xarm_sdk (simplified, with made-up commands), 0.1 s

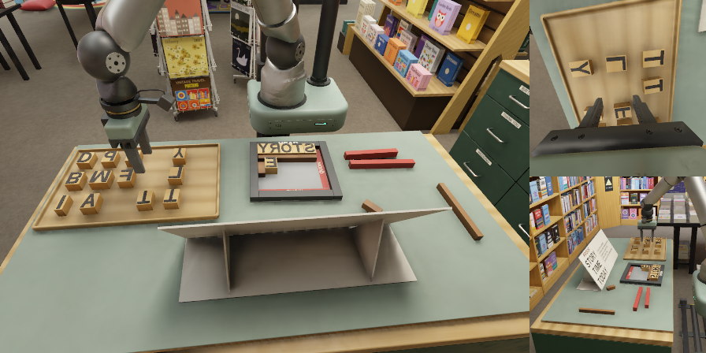R 394 -366 83, -1 0 -100, 100 -4 -1, 54. Camera 896 -152 498, -71 8 -70, 10 100 2
arm.set_servo_cartesian([394.3, -366.1, 82.8, -179.6, -0.1, 87.4])
arm.set_gripper_position(416)

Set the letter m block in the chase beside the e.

arm.set_servo_cartesian([398.6, -424.2, 82.8, -180.1, 0.1, 87.4])
